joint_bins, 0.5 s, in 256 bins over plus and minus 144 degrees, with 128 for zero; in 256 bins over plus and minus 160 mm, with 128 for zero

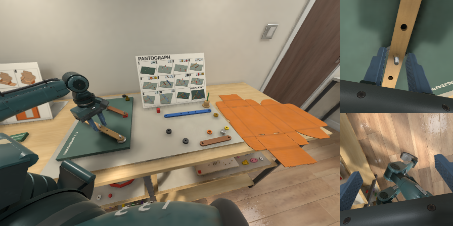R joints 86 109 -74 131 -81 98 -100, 248 -431 112, 0 0 -100, -84 -55 0, 110. L joints 103 99 -101 114 90 -93 -79, 317 475 56, -1 -1 -100, -100 8 0, 31. Torso joints 306. Base. Camera 108 34 425, 72 31 -63, 40 -92 0

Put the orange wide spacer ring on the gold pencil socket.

128 128 128 128 128 128 128 255 130 120 135 130 135 122 147 71 128 128 128 128
